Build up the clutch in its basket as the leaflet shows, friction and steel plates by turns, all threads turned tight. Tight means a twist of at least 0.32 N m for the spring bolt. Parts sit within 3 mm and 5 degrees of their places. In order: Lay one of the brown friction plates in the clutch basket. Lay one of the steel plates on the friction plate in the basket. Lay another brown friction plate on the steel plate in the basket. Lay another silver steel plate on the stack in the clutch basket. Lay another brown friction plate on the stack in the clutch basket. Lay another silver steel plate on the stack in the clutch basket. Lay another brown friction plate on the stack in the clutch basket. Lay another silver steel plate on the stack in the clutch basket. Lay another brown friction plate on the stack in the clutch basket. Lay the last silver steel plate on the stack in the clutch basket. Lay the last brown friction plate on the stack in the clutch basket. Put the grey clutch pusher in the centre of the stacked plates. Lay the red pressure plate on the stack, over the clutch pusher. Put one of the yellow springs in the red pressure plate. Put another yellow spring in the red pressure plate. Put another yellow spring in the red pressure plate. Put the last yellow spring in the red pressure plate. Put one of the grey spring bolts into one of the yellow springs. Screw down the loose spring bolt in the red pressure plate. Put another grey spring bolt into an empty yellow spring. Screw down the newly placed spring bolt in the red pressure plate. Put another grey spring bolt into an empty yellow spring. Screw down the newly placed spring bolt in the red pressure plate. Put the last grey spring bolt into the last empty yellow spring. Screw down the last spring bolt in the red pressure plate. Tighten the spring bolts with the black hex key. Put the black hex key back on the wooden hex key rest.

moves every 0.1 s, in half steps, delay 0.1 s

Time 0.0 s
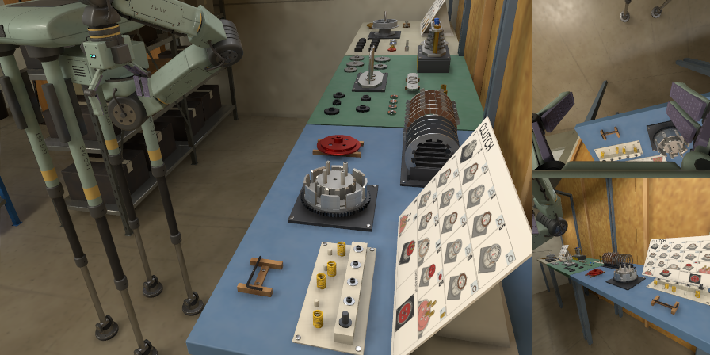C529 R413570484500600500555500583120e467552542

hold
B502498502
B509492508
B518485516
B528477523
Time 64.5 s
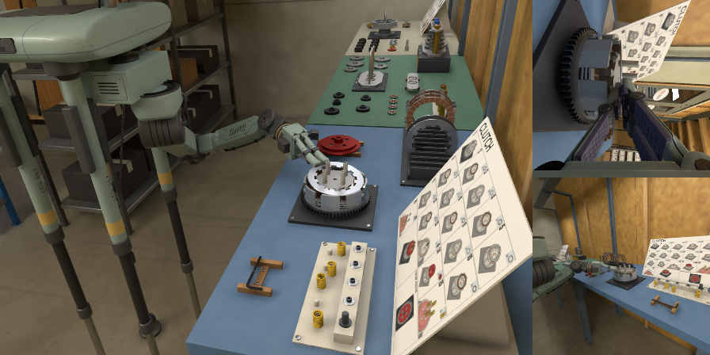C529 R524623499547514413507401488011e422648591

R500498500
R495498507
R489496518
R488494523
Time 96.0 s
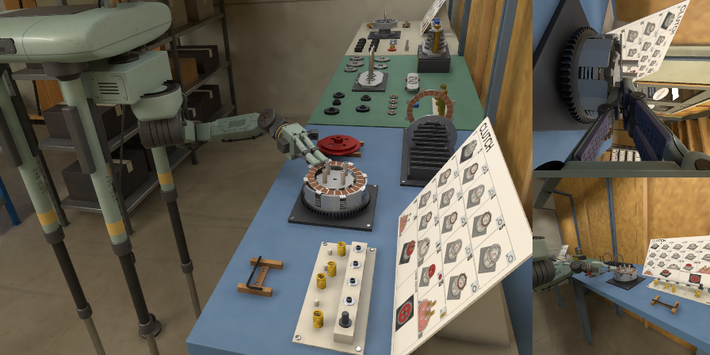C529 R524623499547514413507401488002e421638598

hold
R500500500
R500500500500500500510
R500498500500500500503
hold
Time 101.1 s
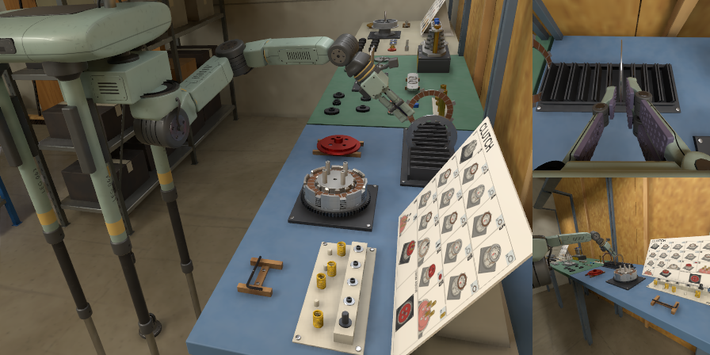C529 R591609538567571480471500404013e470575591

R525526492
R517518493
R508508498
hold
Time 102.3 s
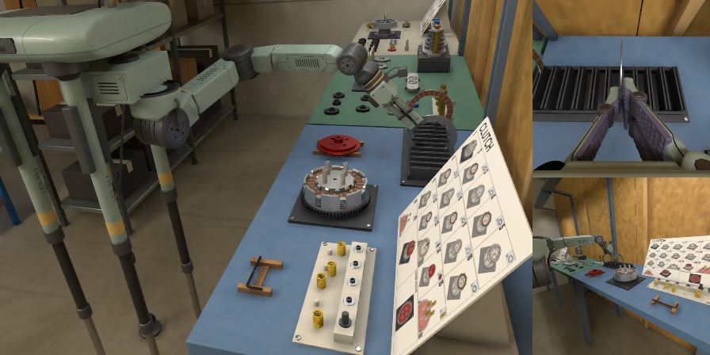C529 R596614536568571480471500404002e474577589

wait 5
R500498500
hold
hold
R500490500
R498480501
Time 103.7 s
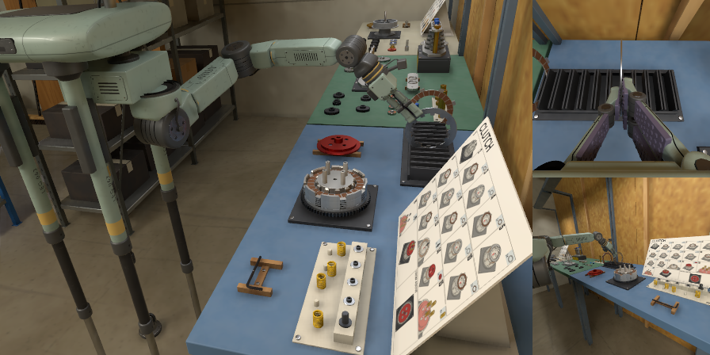C529 R593606537568571480471500404002e470572590

R419442528496500500500
R399448533492500502500
R394458529485500506500
R395464519477500509500
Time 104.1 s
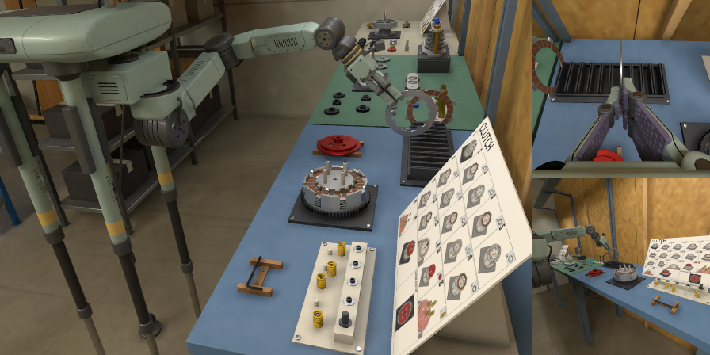C529 R572593543567570477472495404002e453569598

R406476494464500514500
R415486469453498518500
R422494441445498521500
R428502424441498523500
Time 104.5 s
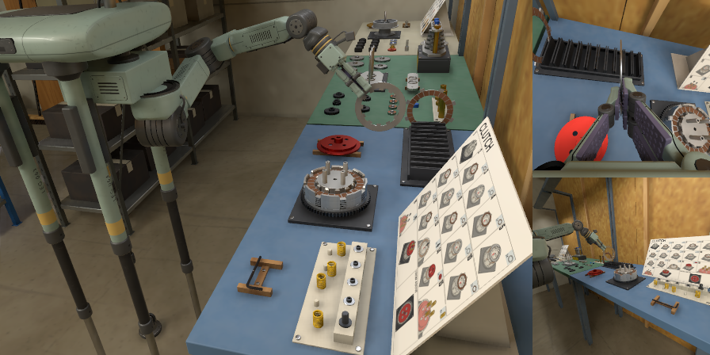C529 R556589540561568460475468409002e441576604

R434512414440498524500
R432520410437498523500
R432528410439498522500
R430538409439498522500
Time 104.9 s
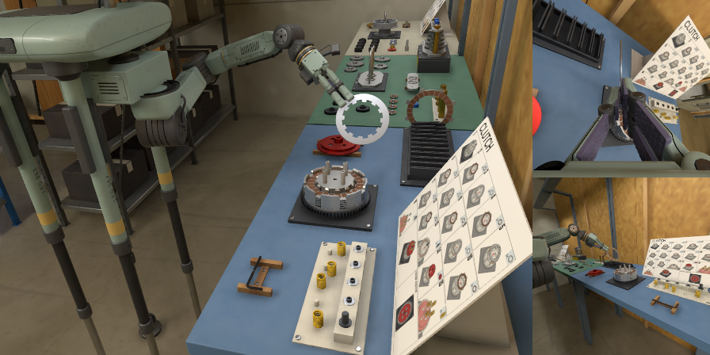C529 R542592522553554434485430430002e435591607

R434548414439498522500
R437556419439498522500
R450556434445498521500
R464550454455500517500
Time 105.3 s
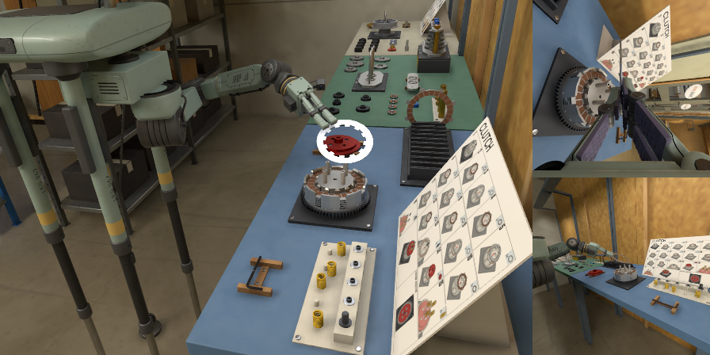C529 R527604503548526416500404471002e428613606

R478540471468500512500
R488528484479500508500
R494512494491500505500
R497504499497500502500
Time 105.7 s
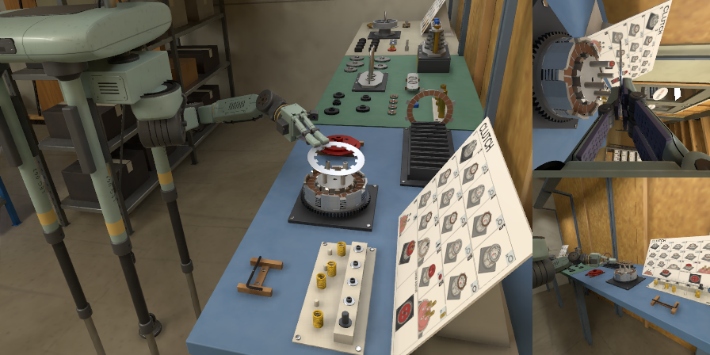C529 R524610499547514413506401487002e425626603

hold
hold
R502510499
R502522499
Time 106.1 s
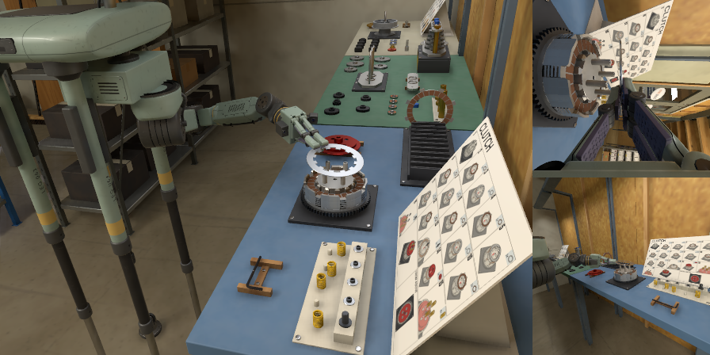C529 R524611499547514413506401488002e425626603

R502538499
R502546499
R500544500
R500534500
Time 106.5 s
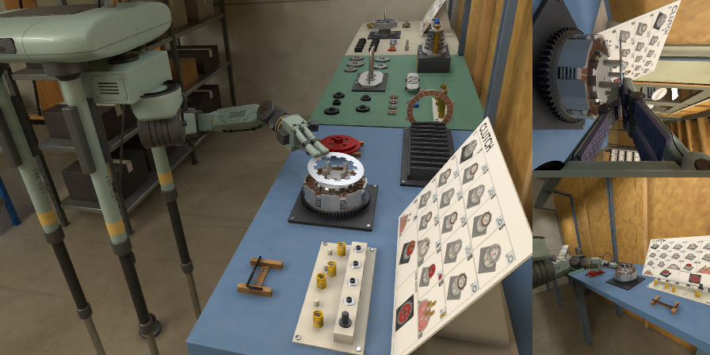C529 R525619498547514413506401488002e423632600

R500522500
R500512500
hold
hold
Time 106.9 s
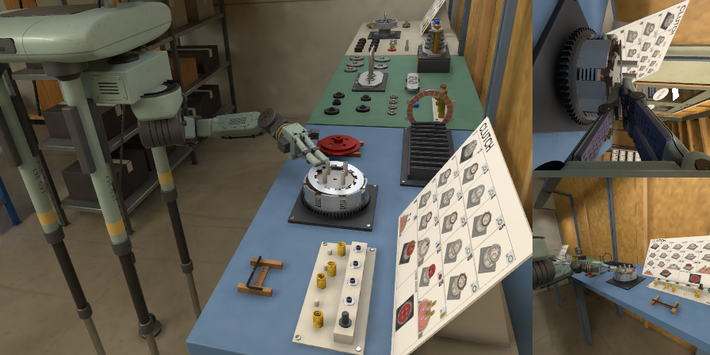C529 R525623498547514413506401488002e422634600

R500500500
hold
R500500500500498500510
R500498500
R500498500500500500505
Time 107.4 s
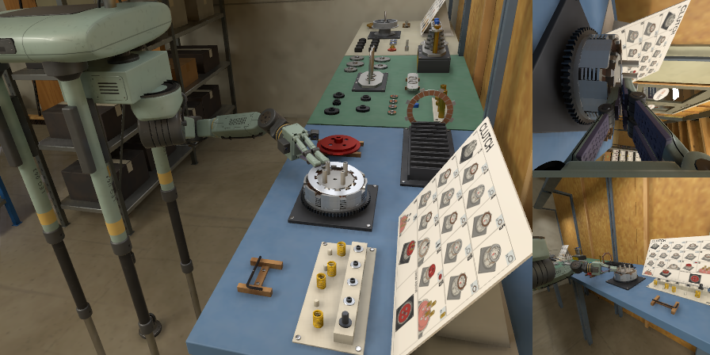C529 R525623498547514413507401487007e421633600

R500498500
R498500501
R493496508
R489496518
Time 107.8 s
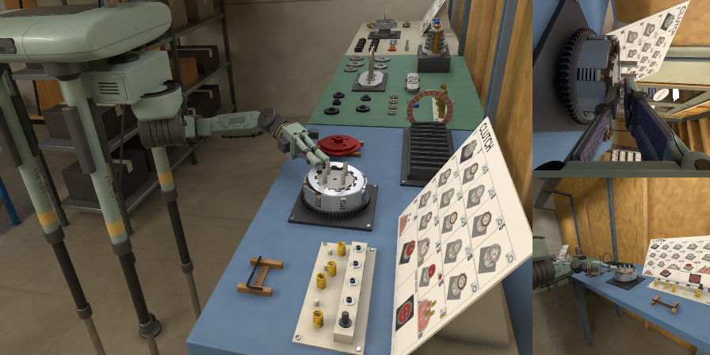C529 R524622499547514413507401487007e421633600

R488496523
R489496520
R493498511
hold
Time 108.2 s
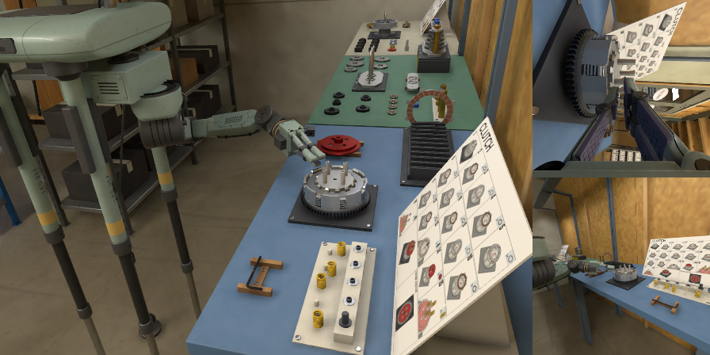C529 R522622503547514413506401488007e416634599

R501500502
hold
R500498500
R498492501
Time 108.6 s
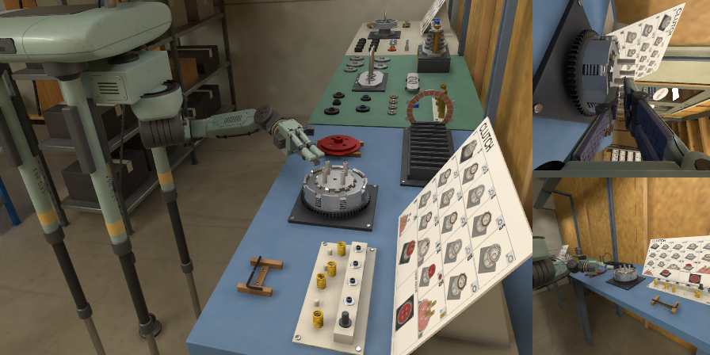C529 R522622503547514413506401487007e416634599

R497482506
R501468518503500498500
R510460529507498496500
R531460545514496492500
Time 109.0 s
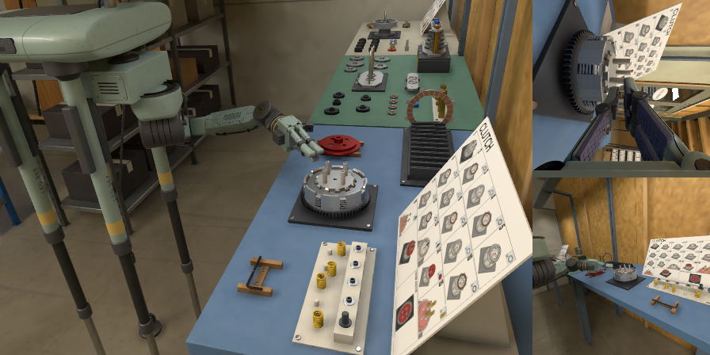C529 R522617506547515413506401486007e416630601

R548468558522494487500
R569478571531492482500
R581488575537492481500
R590492582541494479500
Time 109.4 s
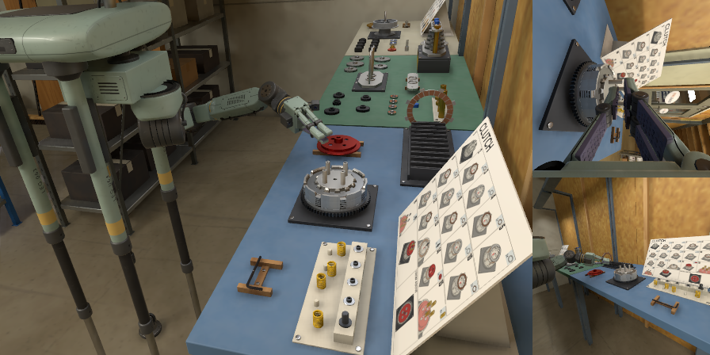C529 R533611519553526419497405468007e423619605

R589494580542494480503
R589494580540494481500
R590494582543494482500
R590494582544496484500
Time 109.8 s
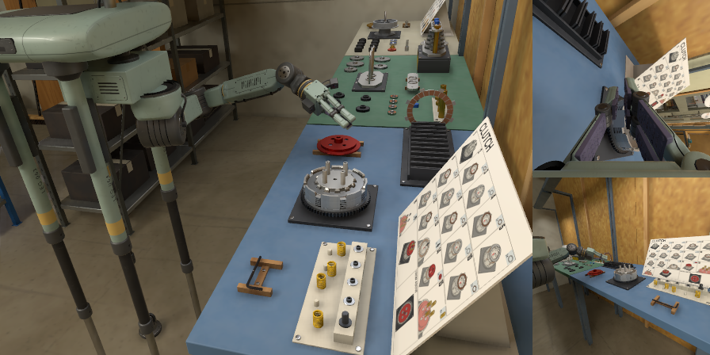C529 R552609536560540431486420441010e434608606

R591492584545498485500
R587494581543498486500
R588494583546500487500
R591494584547502489503
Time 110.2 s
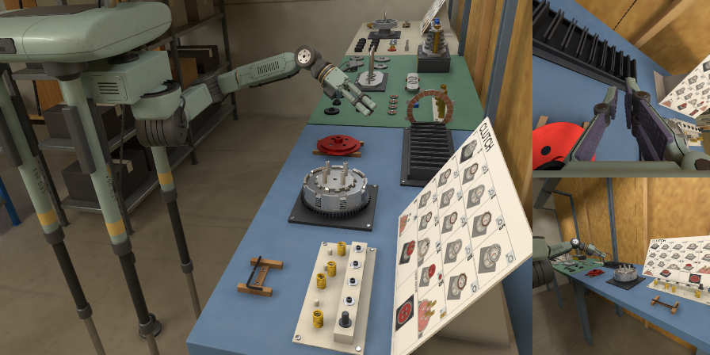C529 R573607556565556449479449417010e447597604

R590494582546502492500
R589496585546502492500
R588496583547502493500
R578496575544504495500
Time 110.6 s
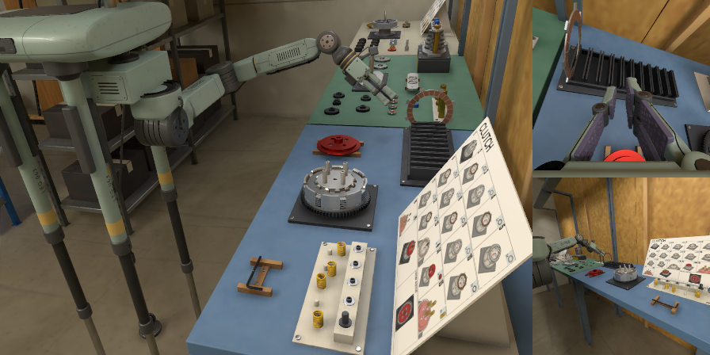C529 R589606571567565464474475407013e463588598

R566496561536504498500
R549498548527502498500
R533500532519500496500
R515502517
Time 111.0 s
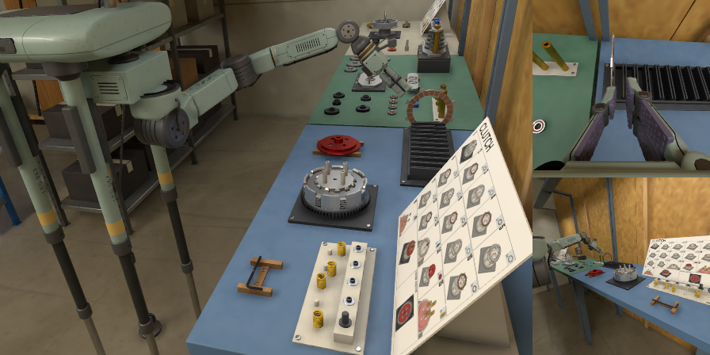C529 R602605584567571478470498404013e473584591

R504502507
hold
hold
R508508498
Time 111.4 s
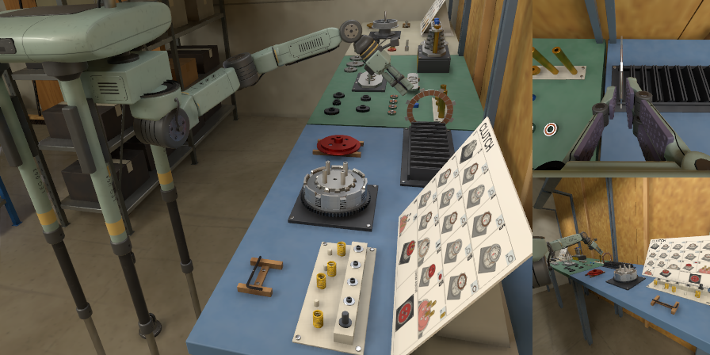C529 R603605584568570479471500404013e473584591

R514514496
R523526491501500502500
R529532490
R526526489
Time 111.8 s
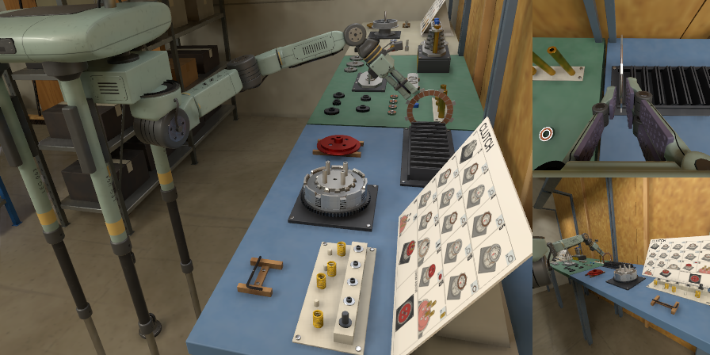C529 R607610583567571479471500404013e478586588

R518518494
R508508498
hold
hold
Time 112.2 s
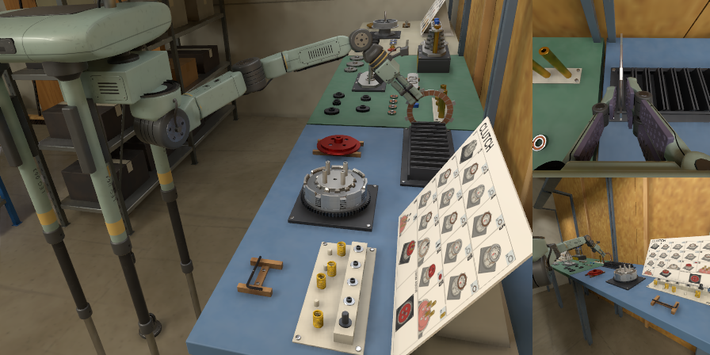C529 R610612582567571480471500404013e480587587

R500500500500500500487
hold
hold
hold
hold
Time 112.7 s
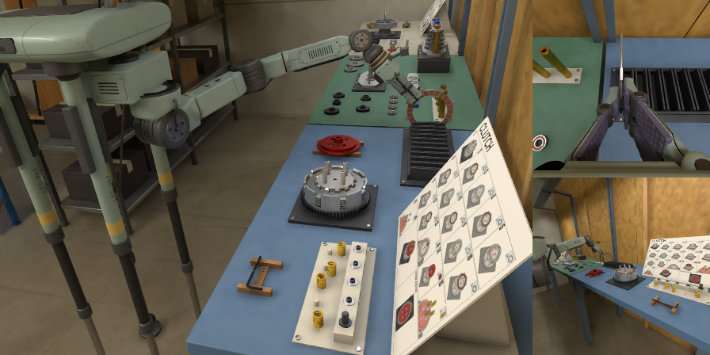C529 R610612582567571480471500404003e480587587

hold
R500492500
R498482501
R494466501
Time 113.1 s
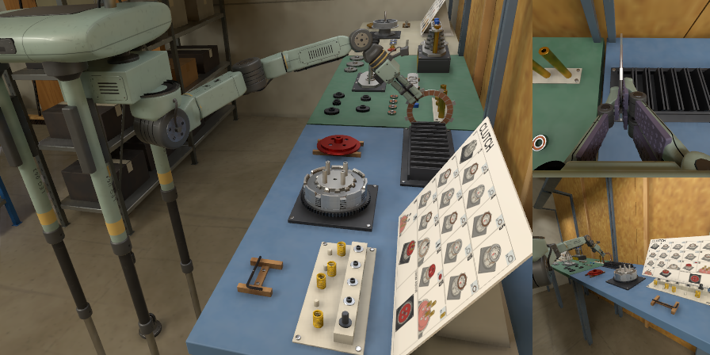C529 R610611582567571480471500404002e480586586

R486454504
R467446510
R444446519
R421448527497500499500
